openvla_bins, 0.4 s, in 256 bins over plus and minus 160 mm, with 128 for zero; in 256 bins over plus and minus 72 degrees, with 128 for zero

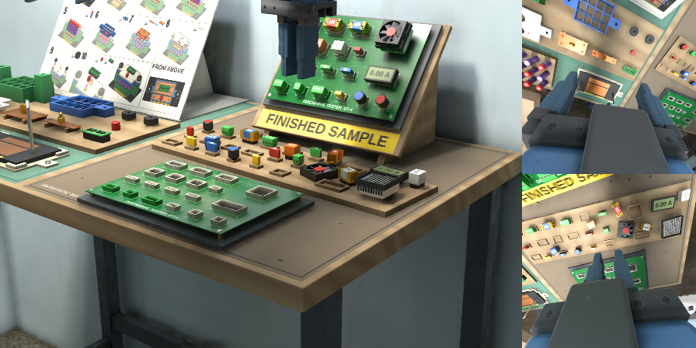R 52 -147 1147, 1 94 33, 72 22 -66, 19. L -332 -292 1348, 7 92 38, 89 11 -44, 94. Base. Camera 1217, -2 -94 -33

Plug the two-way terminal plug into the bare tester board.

129 131 133 128 129 128 52 127 127 129 129 127 128 255 128 128 128
